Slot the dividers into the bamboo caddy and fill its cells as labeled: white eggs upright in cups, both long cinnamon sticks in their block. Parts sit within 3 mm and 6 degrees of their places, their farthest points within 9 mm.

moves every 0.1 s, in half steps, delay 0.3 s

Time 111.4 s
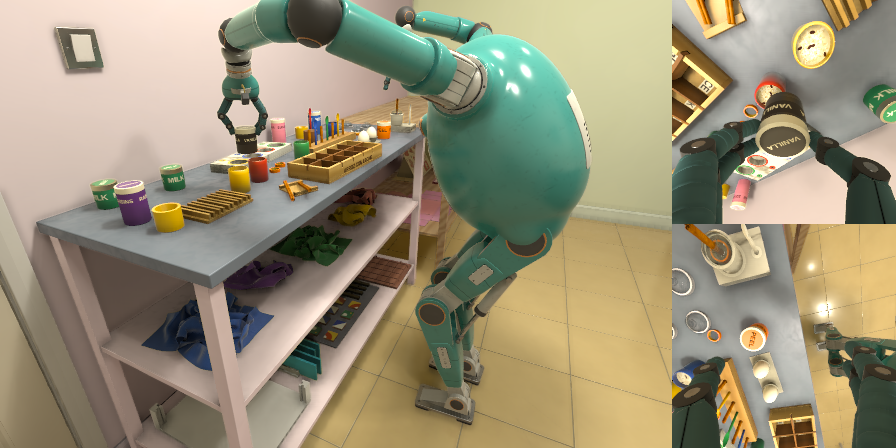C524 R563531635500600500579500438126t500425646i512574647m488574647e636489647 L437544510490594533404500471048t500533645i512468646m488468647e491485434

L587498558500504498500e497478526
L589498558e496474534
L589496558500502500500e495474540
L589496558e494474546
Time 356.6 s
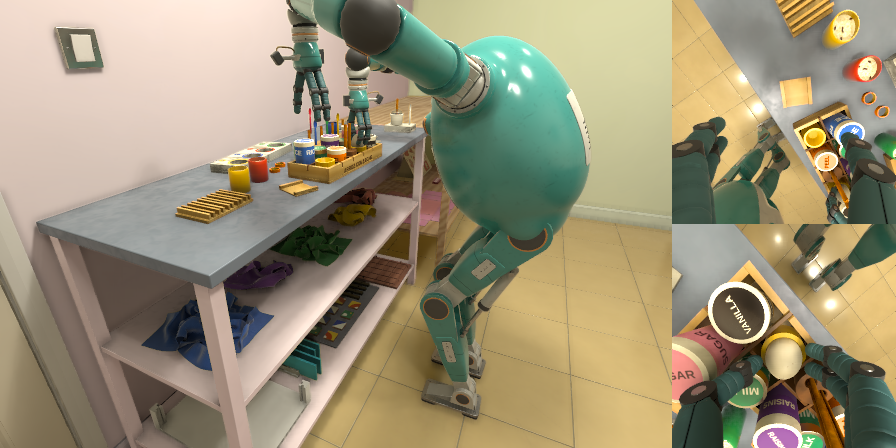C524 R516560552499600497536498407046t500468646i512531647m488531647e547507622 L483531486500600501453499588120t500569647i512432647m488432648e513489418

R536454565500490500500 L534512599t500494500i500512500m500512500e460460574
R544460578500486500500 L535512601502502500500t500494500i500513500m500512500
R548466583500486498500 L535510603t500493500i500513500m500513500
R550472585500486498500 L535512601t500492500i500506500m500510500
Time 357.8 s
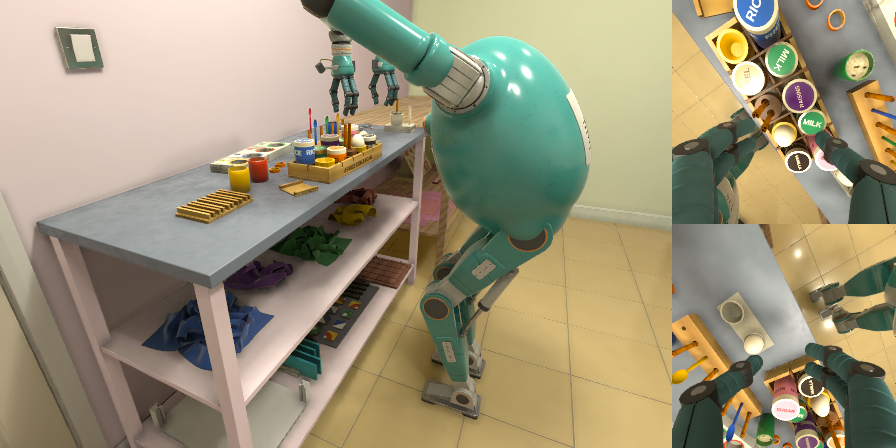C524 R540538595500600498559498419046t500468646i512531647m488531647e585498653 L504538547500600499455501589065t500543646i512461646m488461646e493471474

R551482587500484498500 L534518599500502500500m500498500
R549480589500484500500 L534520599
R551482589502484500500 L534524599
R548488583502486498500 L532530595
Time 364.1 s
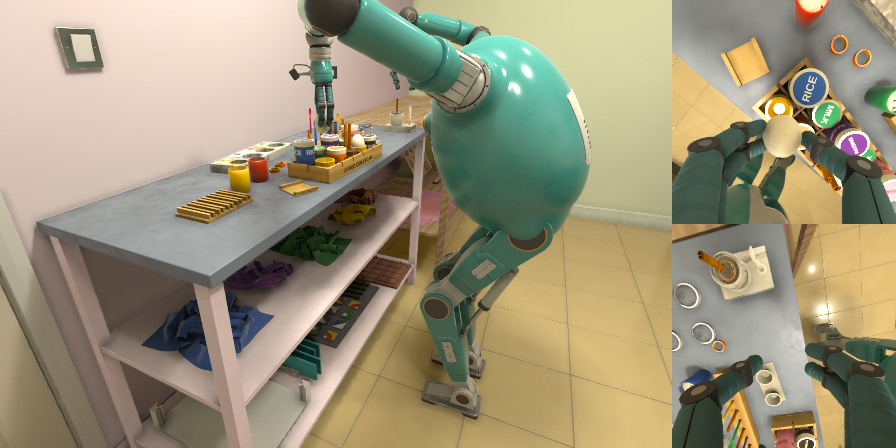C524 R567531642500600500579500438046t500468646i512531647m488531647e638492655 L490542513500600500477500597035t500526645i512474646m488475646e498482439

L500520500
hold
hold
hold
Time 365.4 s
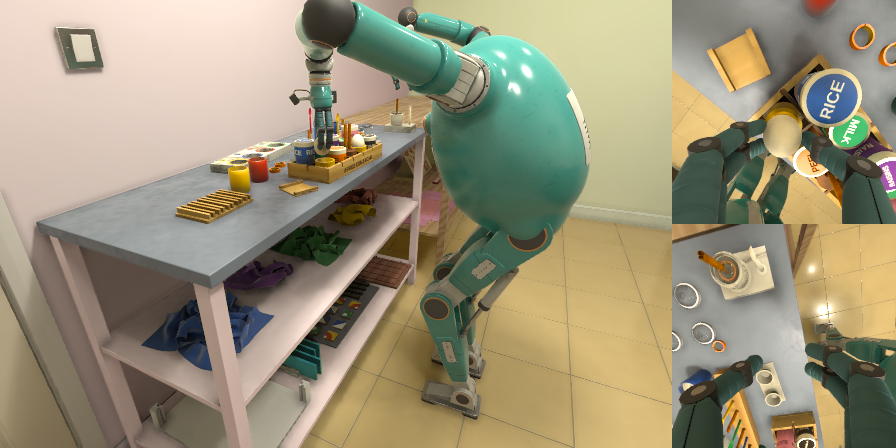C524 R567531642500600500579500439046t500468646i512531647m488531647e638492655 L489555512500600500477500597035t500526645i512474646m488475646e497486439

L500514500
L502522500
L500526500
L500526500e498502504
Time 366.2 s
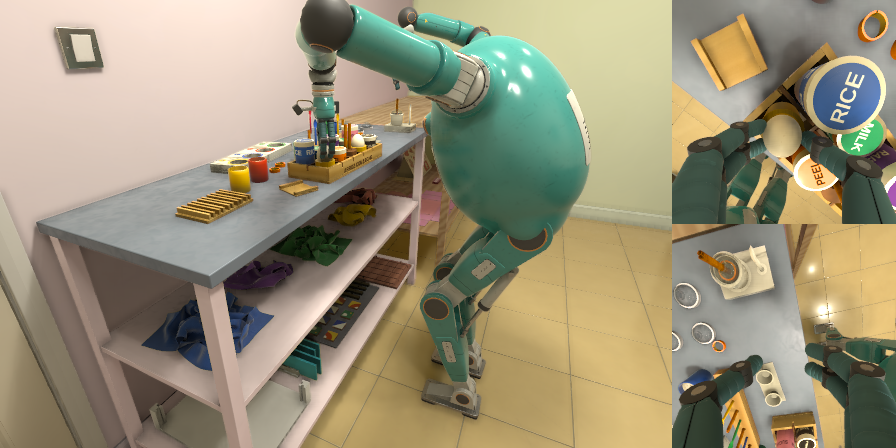C524 R567531642500600500579500439046t500468646i512531647m488531647e638493655 L490562512499600501477499597035t500526645i512474646m488475646e496488439

L498502498
hold
hold
hold
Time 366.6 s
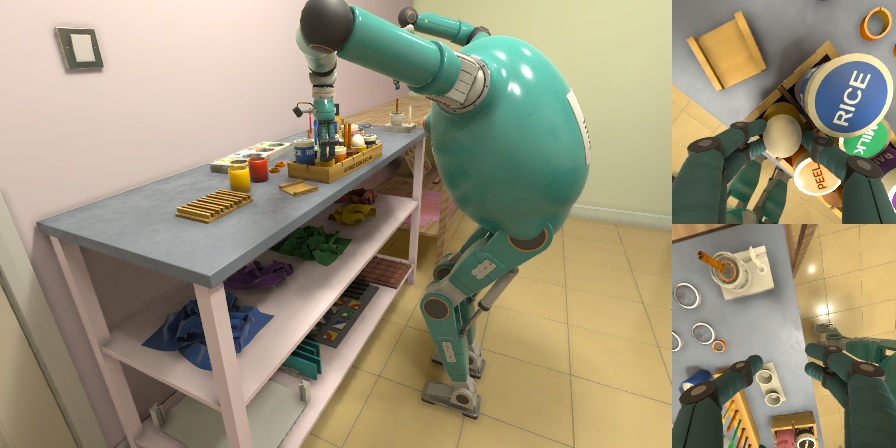C524 R567531642500600500579500438046t500468646i512531647m488531647e638493655 L490563512499600501477499597035t500526645i512474646m488475646e496488439

hold
Lt500496499i500503499m500503499
Lt500499500i500501500m500501500
Lt500502500i500499500m500498500
Lt500503500i500497500m500497500
Lt500504500i500496500m500496500
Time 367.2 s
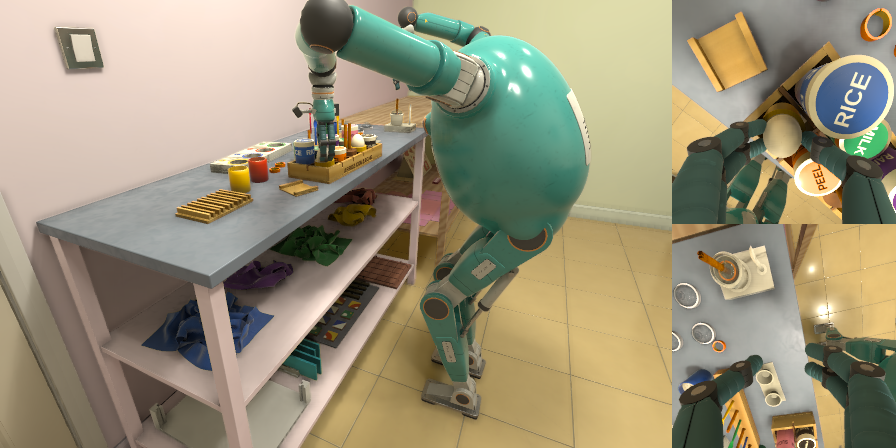C524 R567531642500600500579500439046t500468646i512531647m488531647e638492655 L490563512498600501477499597035t500527645i512474646m488475646e496488439

hold
Lm500497500
hold
Lt500501500
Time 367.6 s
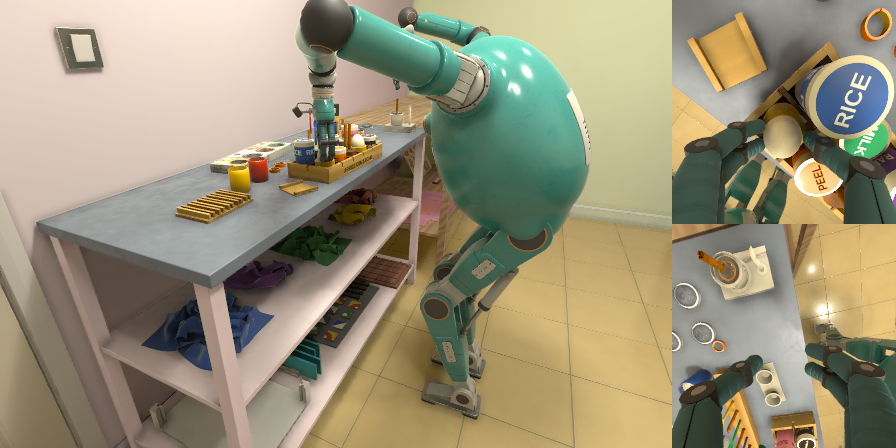C524 R567531642500600500579500439046t500468646i512531647m488531647e638492655 L490563512498600501477499597041t500530646i512471646m488472646e496488439

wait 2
L500482500
L498464500
L497454494
L492450487
L480442471
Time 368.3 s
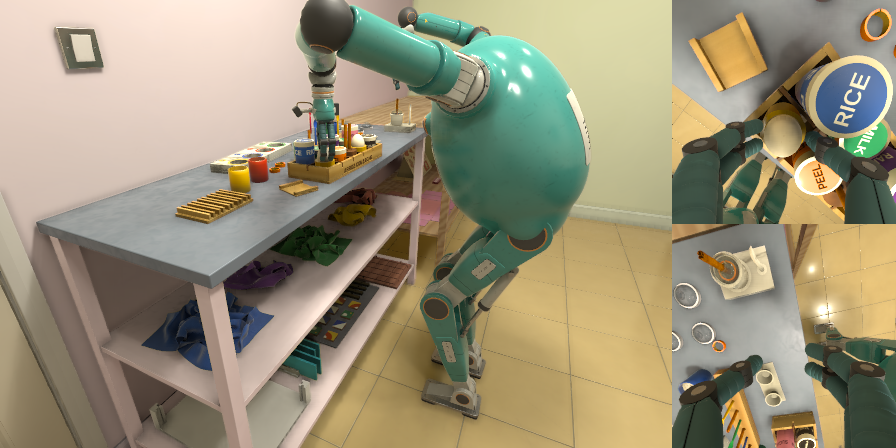C524 R567531642500600500579500439046t500468646i512531647m488531647e638492655 L490562512499600501477499597045t500532646i512470646m488469646e496488439

L469438456498500498500
L461436443
L458438436
L456442434
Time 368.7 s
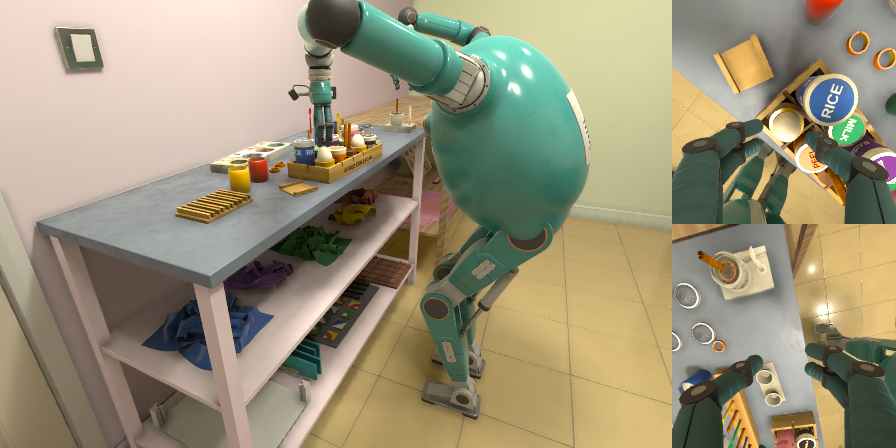C524 R567531642500600500579500439046t500468646i512531647m488531647e638492655 L488551509498600501478498597045t500532646i512470646m488469646e500486435

L460446438498500500500
L470460454
L480474471
L490488485
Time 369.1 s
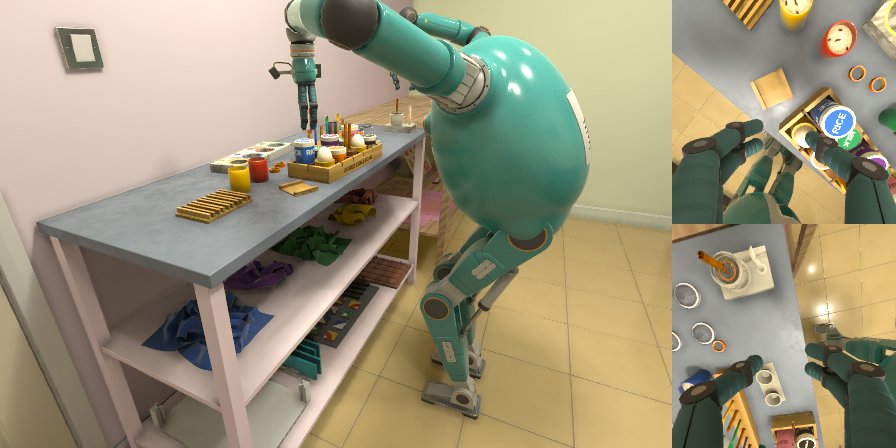C524 R567531642500600500579500439046t500468646i512531647m488531647e638492655 L479537495499600501478499597045t500532646i512470646m488469646e506487426

hold
hold
L500500502
hold
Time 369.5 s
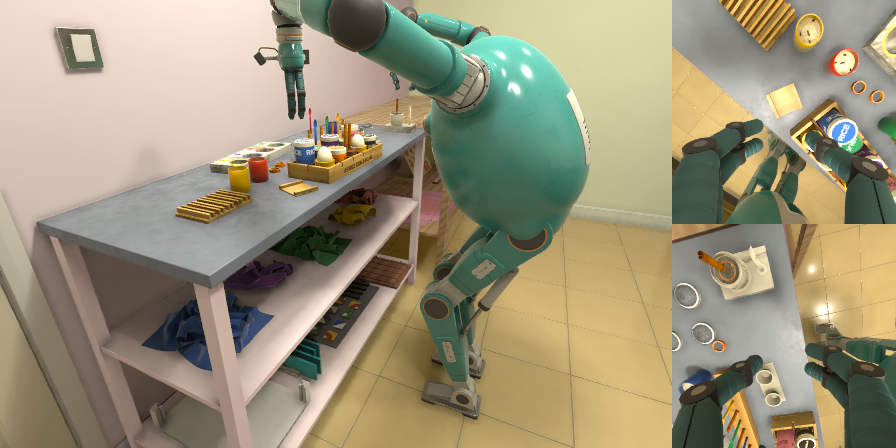C524 R567531642500600500579500438046t500468646i512531647m488531647e638492655 L474530488500600500478500597045t500532646i512470646m488469646e508488423

hold
Rt500496500i500504500m500504500 Lt500504500i500495500m500496500
Rt500488500i500512500m500513500 Lt500512500i500487500m500487500
Rt500480500i500520500m500520500 Lt500520500i500479500m500480500
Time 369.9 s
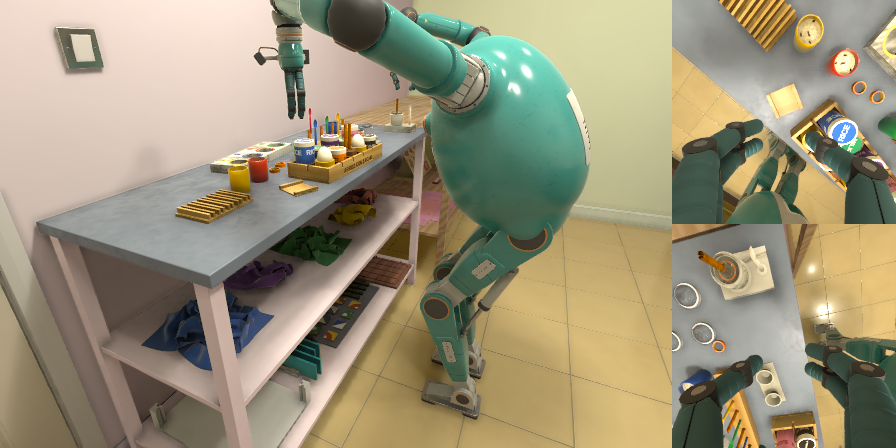C524 R567531642500600500579500439046t500468646i512531647m488531647e638492655 L474530488500600500478500597045t500532646i512470646m488469646e508488424

Rt500482500i500518500m500519500 Lt500518500i500482500m500482500
Ri500512499 Lm500488500
hold
hold
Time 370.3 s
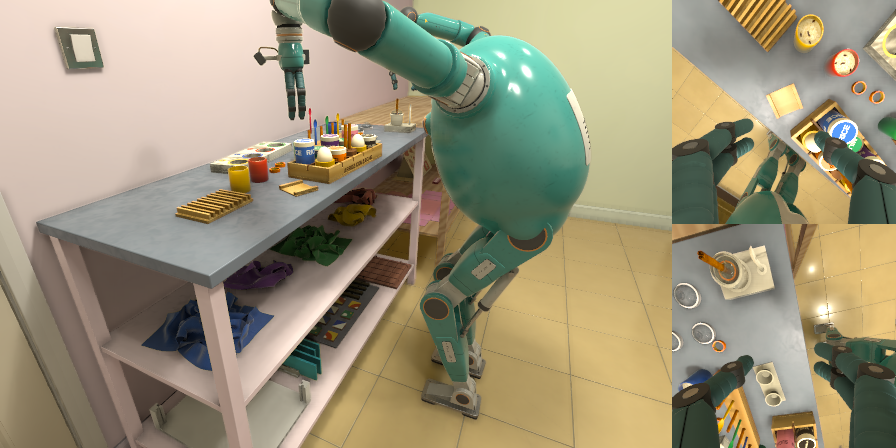C524 R567531642500600500579500439074t500454646i512545647m488545647e638492655 L474530488500600500478500597074t500546646i512455647m488455647e508488424

hold
hold
hold
hold
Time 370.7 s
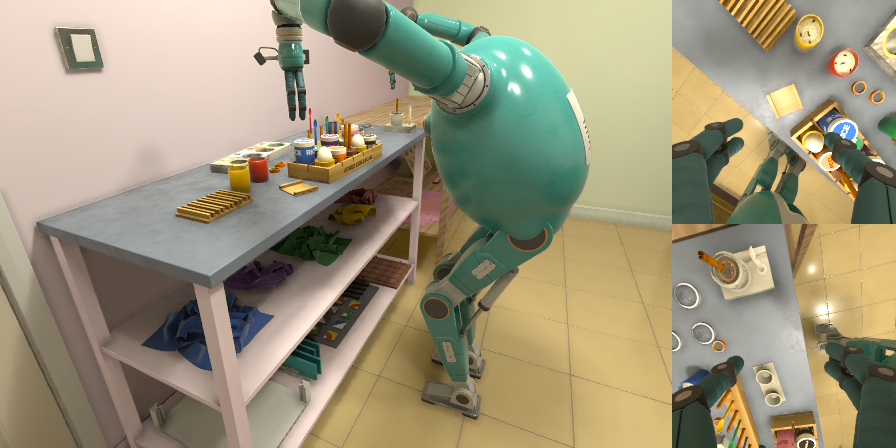C524 R567531642500600500579500439090t500446646i512553647m488553647e638492655 L474530488500600500478500597089t500554646i512448647m488447647e508488424

hold
hold
hold
hold
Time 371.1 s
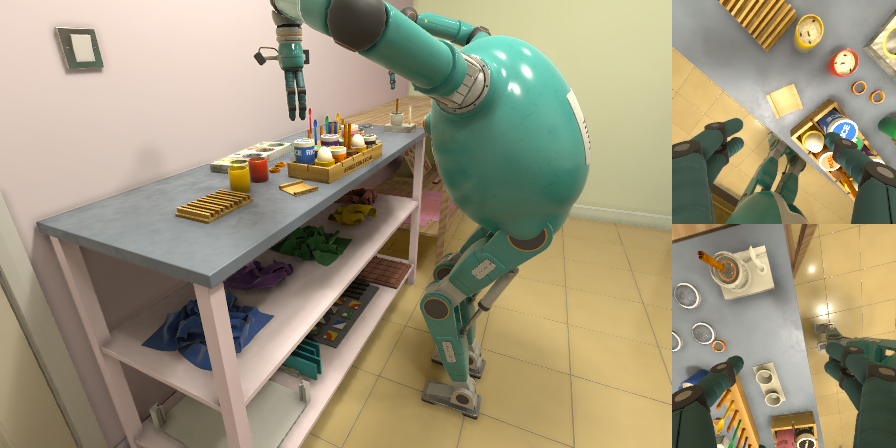C524 R567531642500600500579500439090t500446646i512553646m488553647e638492655 L474530488500600500478500597089t500554646i512448647m488447647e508488424

hold
hold
hold
hold
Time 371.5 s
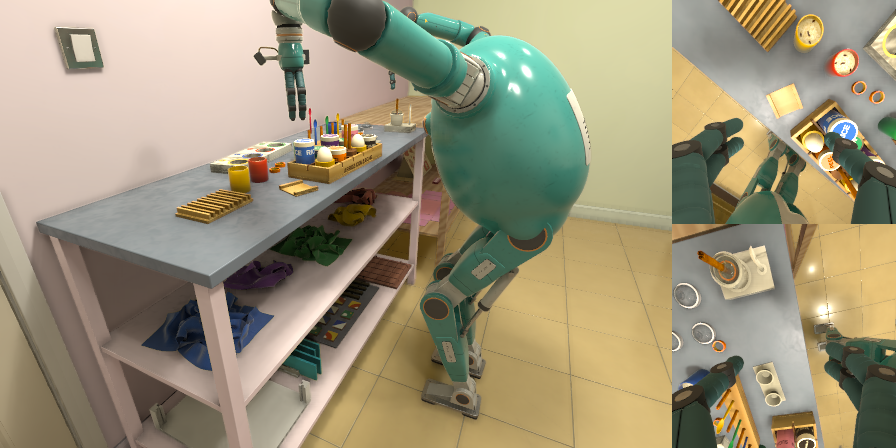C524 R567531642500600500579500439090t500446646i512553646m488553647e638492655 L474530488500600500478500597089t500554646i512448647m488447647e508488424

done
